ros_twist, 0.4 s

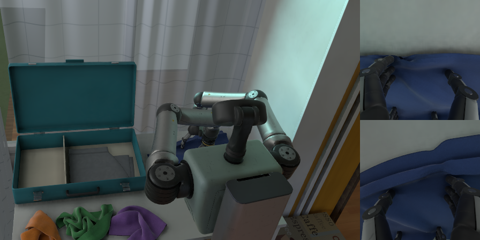R 638 -167 21, 0 -1 -100, 2 -100 1, 108, tips 0 -63 145, 23 61 147, 0 62 147, -23 61 147. L 474 -154 21, 0 -1 -100, 4 100 -1, 108, tips 0 64 145, 23 -62 146, 0 -62 147, -23 -62 146. Base. Camera -734 599 1320, 73 -35 -59, -34 -93 13

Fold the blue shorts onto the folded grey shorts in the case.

right_twist: {linear: {x: 0.040, y: -0.003, z: -0.001}, angular: {x: 0.00, y: 0.01, z: 0.00}}
right_gripper: {position: 0.108}
right_thumb: {thumb_x: 0.000, thumb_y: 0.000, thumb_z: -0.003}
right_index: {index_x: 0.000, index_y: 0.000, index_z: 0.000}
right_middle: {middle_x: 0.000, middle_y: 0.000, middle_z: 0.000}
right_ring: {ring_x: 0.000, ring_y: 0.000, ring_z: 0.000}
left_twist: {linear: {x: 0.000, y: 0.000, z: 0.000}, angular: {x: 0.00, y: 0.00, z: 0.00}}
left_gripper: {position: 0.109}
left_thumb: {thumb_x: 0.000, thumb_y: 0.000, thumb_z: 0.000}
left_index: {index_x: 0.000, index_y: 0.000, index_z: 0.000}
left_middle: {middle_x: 0.000, middle_y: 0.000, middle_z: 0.000}
left_ring: {ring_x: 0.000, ring_y: 0.000, ring_z: 0.000}
cmd_vel: {linear: {x: 0.000, y: 0.000}, angular: {z: 0.000}}
